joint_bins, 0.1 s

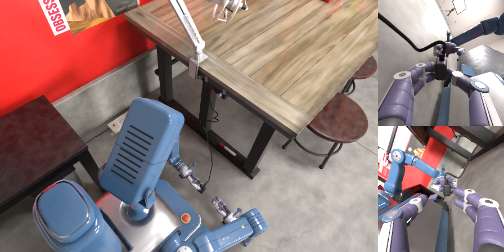R joints 87 19 85 74 -101 -31, 428 -120 147, 6 98 17, 55 11 -83, 51, tips 0 -35 145, 12 33 146, -12 34 146. L joints 103 1 103 90 -77 -34, 426 0 140, 0 -98 -22, -54 -19 82, 18, tips 0 17 145, 12 -18 147, -12 -18 147. Torso joints 14. Camera -26 -311 1491, 43 40 -81, 71 -70 3

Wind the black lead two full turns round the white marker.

128 128 128 128 128 128 104 128 128 128 128 128 128 128 128 128 126 126 127 132 124 128 7 128 129 129 128 129 127 128 129 127 128
